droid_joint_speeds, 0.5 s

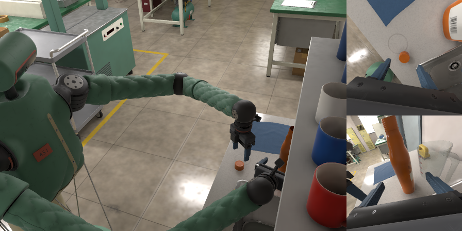R joints 53 -3 -39 70 -106 54 -41, 945 300 124, 23 92 -31, 97 -24 0, 110. L joints 62 54 -54 103 -104 105 88, 781 368 87, 0 0 -100, 73 -69 0, 70. Torso joints 656. Camera 955 -584 1006, -35 72 -60, 92 39 -7

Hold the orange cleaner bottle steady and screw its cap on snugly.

[0.04, -0.10, -0.03, -0.18, 0.00, -0.07, -0.09, 0.13, -0.03, 0.00, -0.01, 0.00, -0.02, -0.02, 0.00, 0.36, 0.000]
